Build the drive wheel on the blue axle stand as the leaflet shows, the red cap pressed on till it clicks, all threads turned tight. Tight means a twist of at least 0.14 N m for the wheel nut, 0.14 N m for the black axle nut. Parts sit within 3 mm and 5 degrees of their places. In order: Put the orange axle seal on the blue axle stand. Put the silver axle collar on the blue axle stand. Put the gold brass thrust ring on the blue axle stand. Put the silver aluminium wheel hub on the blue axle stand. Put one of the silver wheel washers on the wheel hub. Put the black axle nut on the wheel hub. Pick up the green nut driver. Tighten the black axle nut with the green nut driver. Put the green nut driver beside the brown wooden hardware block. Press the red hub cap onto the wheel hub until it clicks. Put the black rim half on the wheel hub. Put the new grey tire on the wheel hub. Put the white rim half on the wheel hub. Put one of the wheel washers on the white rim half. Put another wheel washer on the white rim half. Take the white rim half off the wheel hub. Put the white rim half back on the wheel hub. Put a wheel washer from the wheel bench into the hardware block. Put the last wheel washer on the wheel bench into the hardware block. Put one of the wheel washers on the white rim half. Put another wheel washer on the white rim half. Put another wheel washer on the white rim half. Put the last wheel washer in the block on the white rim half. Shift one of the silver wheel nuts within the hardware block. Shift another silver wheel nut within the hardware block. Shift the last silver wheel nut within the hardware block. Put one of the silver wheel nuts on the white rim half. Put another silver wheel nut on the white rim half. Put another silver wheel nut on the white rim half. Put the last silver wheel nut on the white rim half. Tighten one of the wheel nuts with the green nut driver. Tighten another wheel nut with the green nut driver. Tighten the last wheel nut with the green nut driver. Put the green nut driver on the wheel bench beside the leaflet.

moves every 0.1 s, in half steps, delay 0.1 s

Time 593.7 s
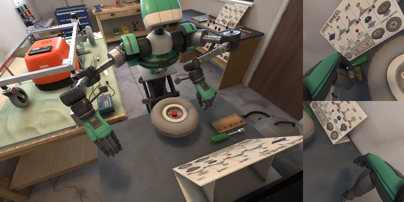C543 R449621325500600500574500433095t515492624i521602626m504602625r488603622l473600604e404600415 L555631376514599503446505584002t515467624i516442626m507457569r490459561l478460555e602580449

L430500515500462500500e430494456
L428500514500462500500e424486460
L428498514501462498500e418492462
L428502514503464499500e421502467
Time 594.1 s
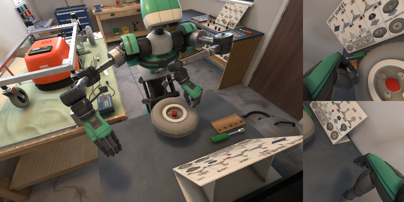C543 R449621325500600500574500433095t515492624i521602626m504602625r488603622l473600604e404600415 L541631380512599507426505567002t515467624i516442626m507457569r490459561l478460555e587579441

L431508513502466501500
L439514510502468501500
L457528509500476500500e449514486
L476540505500486500500
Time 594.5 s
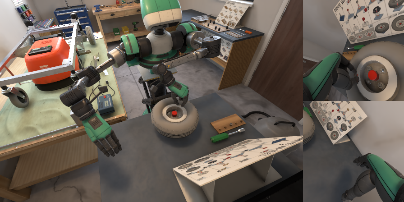C543 R449621325500600500574500433095t515492624i521602626m504602625r488603622l473600604e404600415 L526632383510599511411504546002t515467624i516442626m507457569r490459561l478460555e570581435

L492542503
L499536502
L500518500
L500506500
